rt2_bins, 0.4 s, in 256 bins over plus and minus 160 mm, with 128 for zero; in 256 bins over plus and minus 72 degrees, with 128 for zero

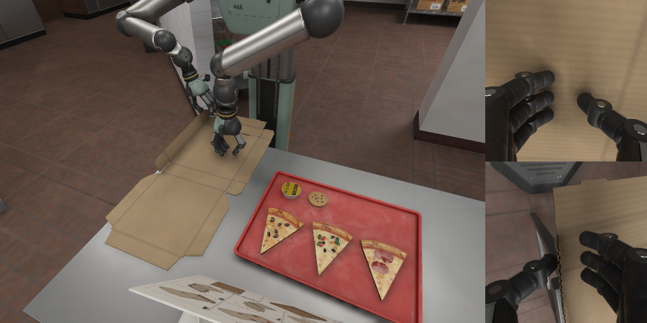R 301 -136 918, 1 34 -94, 1 94 34, 23, tips 0 -17 143, 23 22 147, 0 23 147, -23 23 146. L 466 49 899, 1 0 -100, -1 100 0, 23, tips 0 21 143, 23 -20 145, 0 -20 145, -23 -20 145. Base. Camera 1130 417 1526, -67 -32 -67, -41 91 -3

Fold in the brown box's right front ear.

0 131 160 136 113 128 128 193 128 124 129 128 128 128 128 128 128 128 128 128 128 128 128 128 128 128 197 128 128 128 128 128 128 128 128 128 128 128 128 128 128 128
